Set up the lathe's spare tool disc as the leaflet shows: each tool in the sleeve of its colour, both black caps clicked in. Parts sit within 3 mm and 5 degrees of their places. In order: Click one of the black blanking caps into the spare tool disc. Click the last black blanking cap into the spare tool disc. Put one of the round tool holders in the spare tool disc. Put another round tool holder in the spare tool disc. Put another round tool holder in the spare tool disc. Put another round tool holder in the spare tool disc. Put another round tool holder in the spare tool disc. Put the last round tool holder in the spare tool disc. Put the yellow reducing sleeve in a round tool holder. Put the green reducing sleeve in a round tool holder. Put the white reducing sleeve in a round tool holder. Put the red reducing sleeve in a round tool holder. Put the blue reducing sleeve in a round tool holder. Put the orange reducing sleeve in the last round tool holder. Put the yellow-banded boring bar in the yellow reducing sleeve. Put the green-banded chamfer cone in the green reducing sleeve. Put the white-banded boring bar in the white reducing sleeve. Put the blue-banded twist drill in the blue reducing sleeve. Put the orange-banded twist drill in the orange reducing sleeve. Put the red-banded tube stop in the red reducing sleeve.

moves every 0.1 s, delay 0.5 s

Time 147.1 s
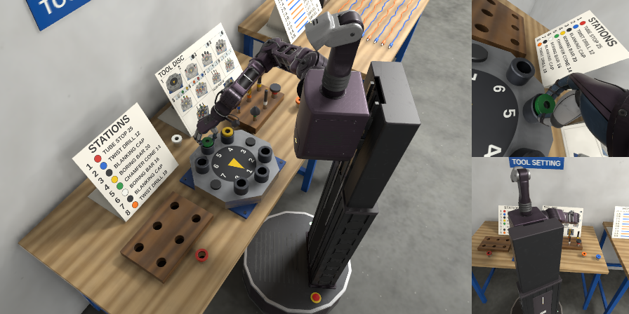C553 R474777482499600500405499468034t513515605i519562605m506562605r491535547l482535543e537722542

hold
hold
R501499499500500499500t501516497i499492499m500494499
R501497499t500502500i500499500m500499500
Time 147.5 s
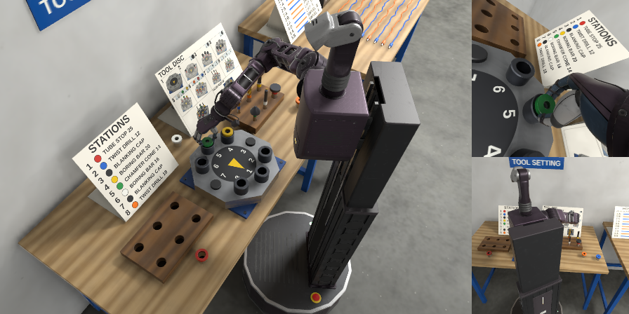C553 R474777482499600500405499468034t513515605i519562605m506562605r491535547l482535543e537722542

R501493499t500498500i500502500m500502500
R500488499t500496500i500503500m500503500
R498481501501501500500t500491500i500509500m500509500r500500501l500500501
R493477504501503500500t500488500i500512500m500512500r500500503l500499503
R482479509500505500500t500491500i500509500m499510500r500499503l501498505
R471486515500506500500r500499505l501499504
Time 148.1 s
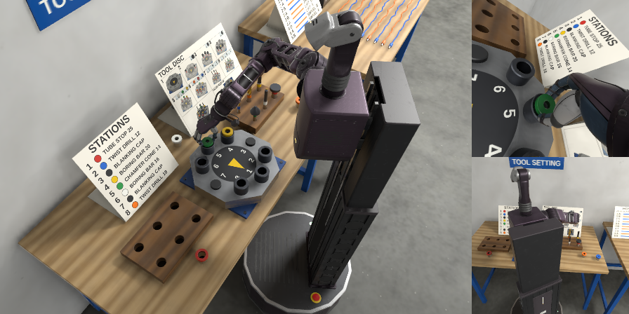C553 R474777482500600500405500468035t513515605i519563606m506563605r491535547l482535543e537722542

R461493520500508500500t500499500r500500503l500500503
R456498524500509500500r500500503l500500502
R455505524500509500500
R459512522500508501500r500500502l500500501
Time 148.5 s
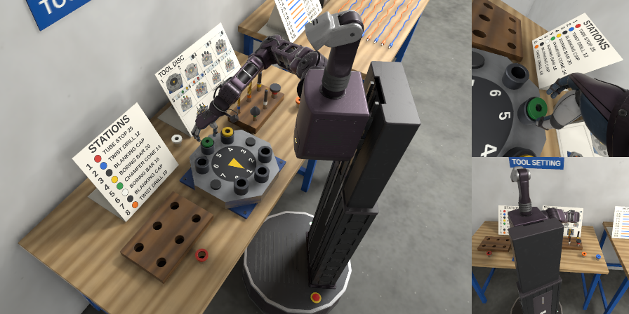C553 R473770482500600500405500470052t512506605i519572606m506571605r491535548l482534544e536719543

R467522517501508501500l500500501
R475531513501508501500r500500501
R485537508501507501500r500499501l501500501
R492538504501506501500e496515488
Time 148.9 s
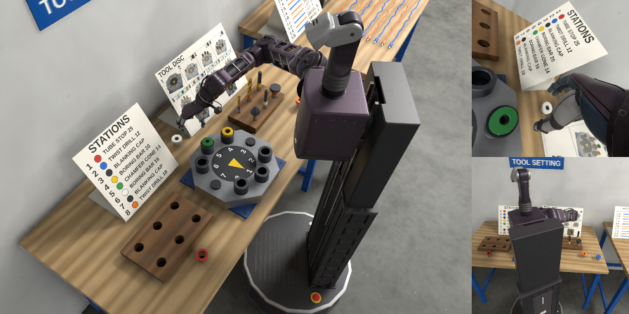C553 R459767491501600500402501480061t512502605i519576606m505576605r491535553l482533548e531718541

R498532501501504501500
R500524500
R501514499500501500500
R501506499
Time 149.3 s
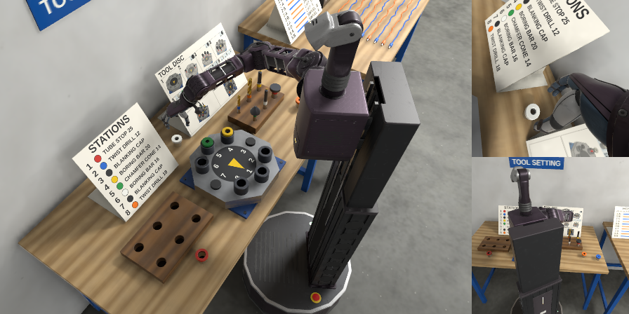C553 R444775498501600500400501491061t512502605i519576606m505576605r491535555l482533550e524723536

hold
hold
hold
R501505499
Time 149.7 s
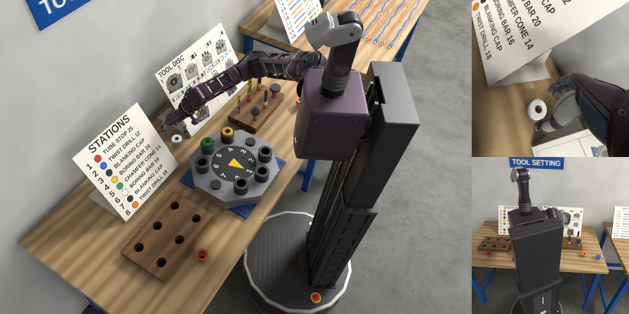C553 R442788500500600500400500497061t512502605i519576606m505576605r491534555l482533550e523728531

R501511499
R501514499
R501512499
R501507499
hold
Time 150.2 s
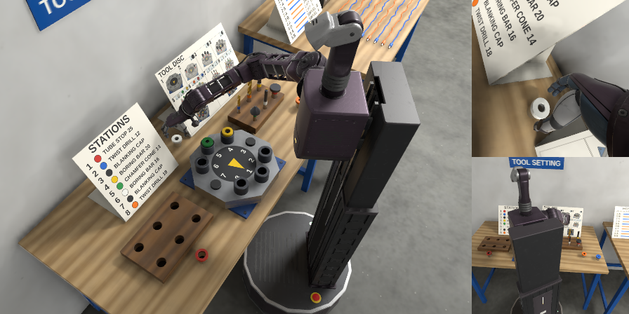C553 R442790500500600500400500498061t512502605i519576606m505576605r491534555l482533550e523729531

hold
R500499499
hold
Rt500510500i501489500m500488500
